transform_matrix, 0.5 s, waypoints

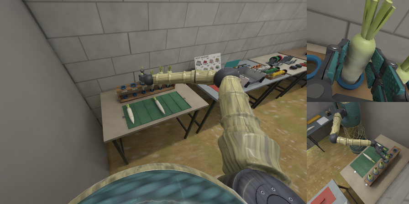R 1006 -176 1000, 92 5 -39, 5 -100 0, 42. Camera 130 -24 1512, 69 -20 -69, -28 -96 0
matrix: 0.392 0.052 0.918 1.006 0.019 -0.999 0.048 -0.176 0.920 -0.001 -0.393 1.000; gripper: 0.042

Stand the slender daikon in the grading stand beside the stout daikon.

matrix: 0.390 0.048 0.920 1.006 0.025 -0.999 0.042 -0.175 0.920 0.007 -0.391 0.967; gripper: 0.031
